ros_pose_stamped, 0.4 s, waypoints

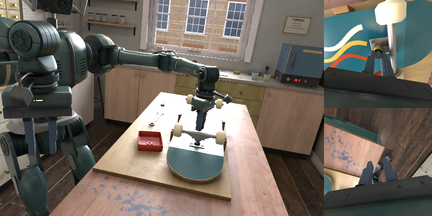R 519 -327 238, 0 0 -100, -53 -85 0, 26. L 584 267 129, -1 0 -100, 2 -100 0, 16. Base. Camera 946 -551 492, -53 78 -32, 81 58 10
right_pose: {position: {x: 0.5193, y: -0.3267, z: 0.2381}, orientation: {x: 0.961, y: -0.277, z: -0.002, w: 0.001}}
right_gripper: {position: 0.0255}
left_pose: {position: {x: 0.5835, y: 0.2667, z: 0.1292}, orientation: {x: -1.000, y: -0.010, z: 0.003, w: 0.001}}
left_gripper: {position: 0.0158}
base: {forward: 0.0000, left: 0.0000, turn_left: 0.000}

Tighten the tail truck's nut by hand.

right_pose: {position: {x: 0.5191, y: -0.3264, z: 0.2382}, orientation: {x: 0.961, y: -0.277, z: -0.002, w: 0.001}}
left_pose: {position: {x: 0.5843, y: 0.2674, z: 0.1292}, orientation: {x: -1.000, y: -0.011, z: 0.004, w: 0.001}}
left_gripper: {position: 0.0258}
